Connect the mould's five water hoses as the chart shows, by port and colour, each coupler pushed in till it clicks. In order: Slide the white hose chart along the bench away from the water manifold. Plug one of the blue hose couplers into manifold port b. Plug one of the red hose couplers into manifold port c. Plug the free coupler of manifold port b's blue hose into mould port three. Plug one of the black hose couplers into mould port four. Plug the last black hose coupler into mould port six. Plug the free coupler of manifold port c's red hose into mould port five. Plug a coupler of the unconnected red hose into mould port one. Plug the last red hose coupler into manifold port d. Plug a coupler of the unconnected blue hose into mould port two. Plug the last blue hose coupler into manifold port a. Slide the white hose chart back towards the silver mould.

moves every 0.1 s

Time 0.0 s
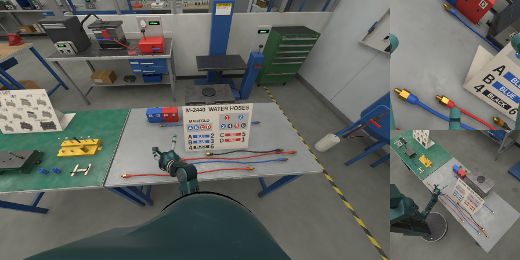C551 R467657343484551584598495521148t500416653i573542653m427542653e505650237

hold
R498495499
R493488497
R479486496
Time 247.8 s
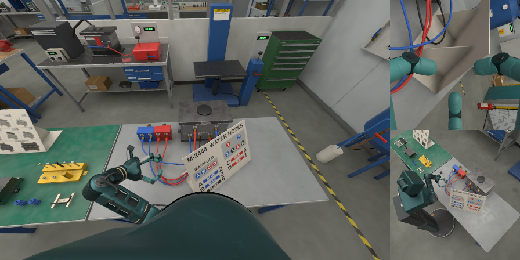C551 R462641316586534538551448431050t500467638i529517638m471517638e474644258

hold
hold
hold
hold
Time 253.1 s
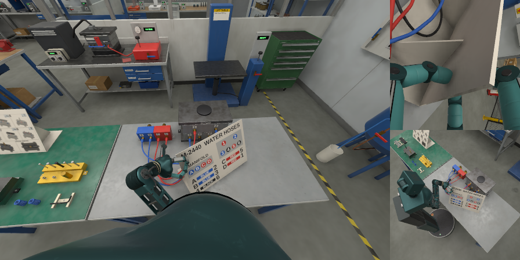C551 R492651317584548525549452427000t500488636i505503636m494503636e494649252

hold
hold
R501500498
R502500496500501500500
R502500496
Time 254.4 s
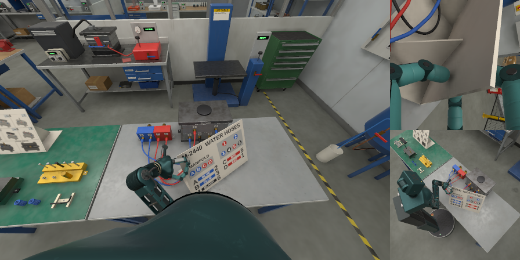C551 R493651316585548524548452427008t500484636i509505636m491505637e495649252

Rt500486502i515509500m485509500
Rt500485504i515509501m484509500
Rt500492501
hold
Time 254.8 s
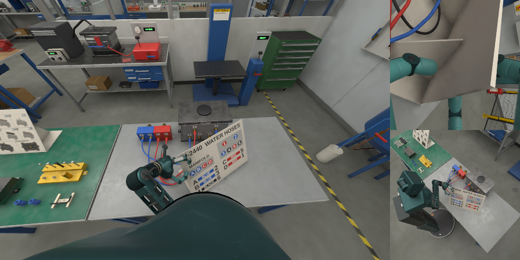C551 R493651316585548524548452427046t500467638i526515637m473515636e495650252

Rt500501498m498501500
hold
R501500499
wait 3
R500499499
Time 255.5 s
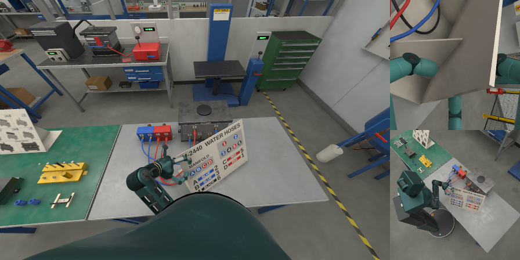C551 R493651316585548524548452427047t500468637i527516637m472516636e495650252

hold
hold
hold
R501500500
hold
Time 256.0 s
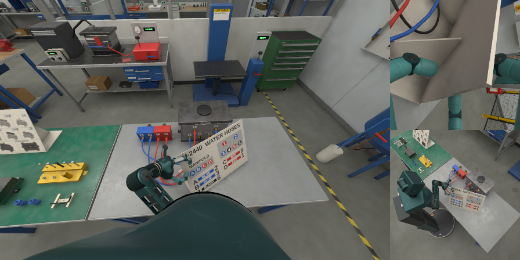C551 R494651316585548524548452427047t500468637i527516637m472516636e495650252

R501499499
hold
hold
hold
R493496498
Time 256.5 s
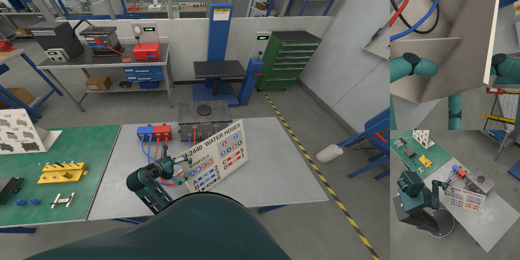C551 R494650315585548524548452427047t500468637i527516637m472516636e495650251

R484491495500499501500
R475487493501496501500
R468485493501494502500t500502500i497498500m502499500
R462491494500493507500t500507500i495497500m504498500
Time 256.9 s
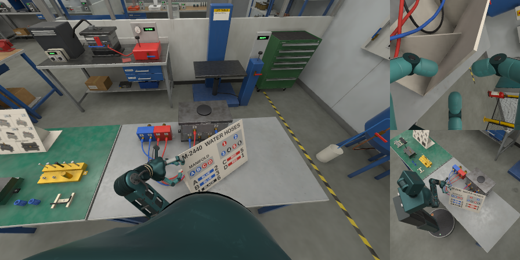C551 R484645313582549529553454429046t500469637i527515637m473516636e489649254

R459501496498493511500t500509500m504498500
R462516502494494513500t500505500i495497500m504498500
R468528507491495515500t500503500i496497500m504498500
R477537509488494515500t500502500m504498500
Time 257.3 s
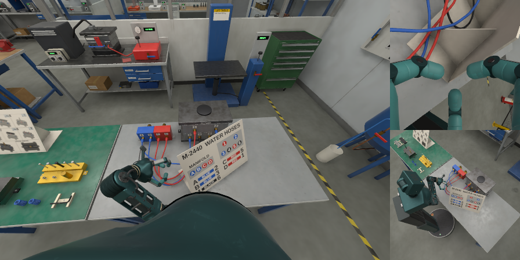C551 R467652314569565532567460437032t500476637i521512637m478513636e484647257

R485542508487493515500t500500499i497498498m503498499
R493544506488492515500t500506496i489494493m510494494
R499544504489491515500t500500499i497499498m502499499
R503542504491490515500t500505497i493496496m507496496
